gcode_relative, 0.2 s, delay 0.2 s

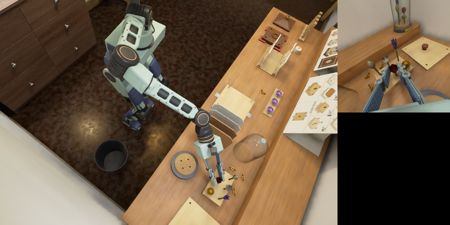R 675 -447 98, 66 -48 -58, -58 -82 1, 25. Base. Camera 464 -696 991, -11 42 -90, 88 46 11

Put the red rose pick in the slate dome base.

G91 G1 X0.4 Y-0.1 Z19.2 A0.0 B0.0 C0.0 S19.2
